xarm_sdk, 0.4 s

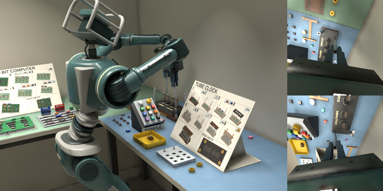R 475 19 1009, 1 -5 -100, 95 33 -1, 13. L 548 219 1010, 0 6 -100, 100 1 0, 13. Base. Camera -531 -1579 1512, 44 85 -28, 88 -47 -5
right.set_servo_cartesian([475.3, 19.4, 1008.8, -179.6, 3.0, 109.0])
right.set_gripper_position(98)
left.set_servo_cartesian([547.6, 218.5, 1009.9, 180.0, -3.3, 90.4])
left.set_gripper_position(99)
base.move(0.0, 0.0, 0.0)

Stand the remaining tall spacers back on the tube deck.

right.set_servo_cartesian([475.2, 19.3, 1002.6, -179.8, 2.6, 109.1])
right.set_gripper_position(55)
left.set_servo_cartesian([547.8, 218.8, 1003.1, 180.1, -3.0, 90.4])
left.set_gripper_position(60)
base.move(0.1, 0.2, 0.0)
